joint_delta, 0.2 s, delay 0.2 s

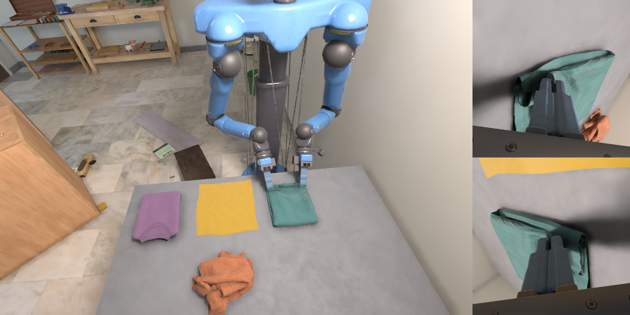R joints -39 -29 137 -22 -68 -52, 367 -82 838, 70 12 -70, -71 0 -71, 4. L joints -43 -27 136 -25 -71 -50, 367 66 838, 70 -12 -70, 71 -1 71, 3. Torso joints 602. Base. Camera 926 -215 1643, -68 0 -73, 7 100 -6

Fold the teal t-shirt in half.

R500500500500500500528 L500500501500499499529 B500500500
